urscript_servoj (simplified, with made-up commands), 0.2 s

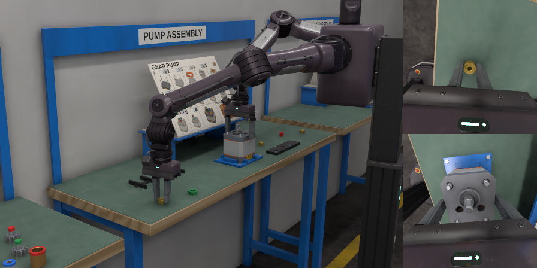R joints 107 -6 -119 89 -59 18 -74, 426 78 955, 0 0 -100, 98 -19 0, 99. L joints 88 64 -121 54 -62 18 -7, 463 598 870, 0 0 -100, 100 -2 0, 25. Torso joints 791. Base. Camera -281 1793 1444, 44 -86 -26, -89 -46 1
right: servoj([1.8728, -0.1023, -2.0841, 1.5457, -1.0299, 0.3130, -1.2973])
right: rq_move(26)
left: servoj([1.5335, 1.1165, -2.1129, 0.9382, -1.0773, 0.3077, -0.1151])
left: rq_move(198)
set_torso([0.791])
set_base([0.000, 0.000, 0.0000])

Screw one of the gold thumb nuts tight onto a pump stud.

right: servoj([1.8853, -0.0944, -2.0748, 1.5585, -1.0357, 0.3152, -1.2933])
left: servoj([1.5491, 1.1256, -2.1084, 0.9546, -1.0934, 0.2970, -0.1067])
left: rq_move(227)
set_base([0.000, 0.000, -0.0003])
